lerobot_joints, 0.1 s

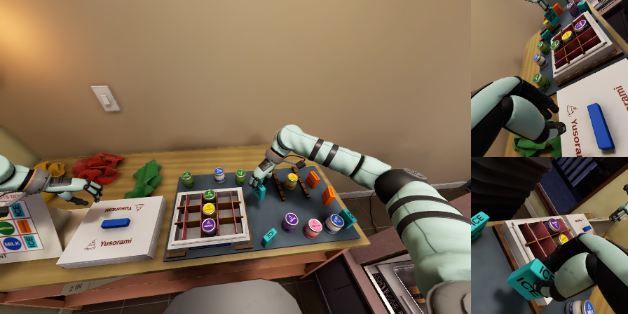R joints 57 50 -53 91 133 -92 -41, 438 -137 166, 0 -1 -100, -38 92 -1, 15, tips 13 24 104, 17 52 105, 4 53 105. L joints 75 98 -96 96 160 -57 -65, 411 416 203, 0 0 -100, -42 91 0, 15, tips 13 -25 104, 18 -53 106, 3 -54 105. Torso joints 331. Base. Camera 101 -8 646, 72 -8 -69, -10 -99 1
{"right_j1.pos": 57.2, "right_j2.pos": 49.8, "right_j3.pos": -53.4, "right_j4.pos": 90.8, "right_j5.pos": 133.1, "right_j6.pos": -91.8, "right_j7.pos": -41.4, "right_grip.pos": 19, "right_thumb_x.pos": 12.6, "right_thumb_y.pos": 24.4, "right_thumb_z.pos": 104.1, "right_index_x.pos": 17.4, "right_index_y.pos": 52.0, "right_index_z.pos": 105.1, "right_middle_x.pos": 3.9, "right_middle_y.pos": 52.8, "right_middle_z.pos": 105.3, "left_j1.pos": 74.7, "left_j2.pos": 98.1, "left_j3.pos": -95.7, "left_j4.pos": 95.9, "left_j5.pos": 159.8, "left_j6.pos": -56.6, "left_j7.pos": -65.0, "left_grip.pos": 19, "left_thumb_x.pos": 13.1, "left_thumb_y.pos": -25.5, "left_thumb_z.pos": 104.2, "left_index_x.pos": 17.7, "left_index_y.pos": -53.2, "left_index_z.pos": 105.8, "left_middle_x.pos": 2.9, "left_middle_y.pos": -53.8, "left_middle_z.pos": 104.8, "t1.pos": 330.7, "forward.pos": 0.0, "left.pos": 0.0, "turn_left.pos": 0.0}

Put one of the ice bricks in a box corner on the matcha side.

{"right_j1.pos": 58.1, "right_j2.pos": 46.1, "right_j3.pos": -54.2, "right_j4.pos": 91.9, "right_j5.pos": 124.0, "right_j6.pos": -82.9, "right_j7.pos": -32.1, "right_grip.pos": 1, "right_thumb_x.pos": 14.7, "right_thumb_y.pos": 40.7, "right_thumb_z.pos": 99.0, "right_index_x.pos": 17.0, "right_index_y.pos": 41.1, "right_index_z.pos": 101.2, "right_middle_x.pos": 4.1, "right_middle_y.pos": 48.3, "right_middle_z.pos": 103.2, "left_j1.pos": 74.7, "left_j2.pos": 98.1, "left_j3.pos": -95.7, "left_j4.pos": 95.9, "left_j5.pos": 159.9, "left_j6.pos": -56.6, "left_j7.pos": -65.1, "left_grip.pos": 19, "left_thumb_x.pos": 13.2, "left_thumb_y.pos": -24.7, "left_thumb_z.pos": 104.0, "left_index_x.pos": 17.6, "left_index_y.pos": -53.8, "left_index_z.pos": 105.6, "left_middle_x.pos": 2.3, "left_middle_y.pos": -53.7, "left_middle_z.pos": 105.1, "t1.pos": 330.7, "forward.pos": -0.1, "left.pos": 0.1, "turn_left.pos": 0.0}
